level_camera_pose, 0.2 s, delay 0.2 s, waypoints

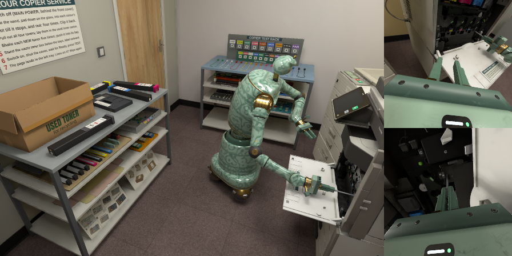R 831 1030 1037, 91 2 -40, -2 100 1, 4. L 897 953 1494, 42 35 -84, -89 0 -45, 28. Base. Camera 1629, 0 50 86, 100 0 0
R708758509591502460498600501004 L724738623542535416411500455028 B500500500

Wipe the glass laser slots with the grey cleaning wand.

R717758505591505459495600502000
